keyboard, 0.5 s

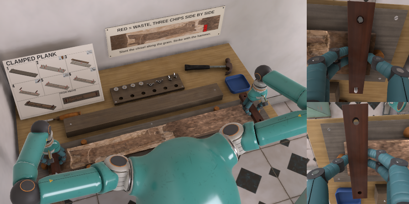R 475 1304 1042, 3 100 -4, -95 2 -31, 29, tips 0 -23 144, 12 23 147, -12 23 146. L -418 1332 780, 1 100 0, -95 1 -30, 30, tips 0 24 145, 12 -23 146, -12 -23 147. Base. Camera 1376, 0 77 64, 100 0 0

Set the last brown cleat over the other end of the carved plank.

R> a2 r5 w6 x15 L> f2 x15
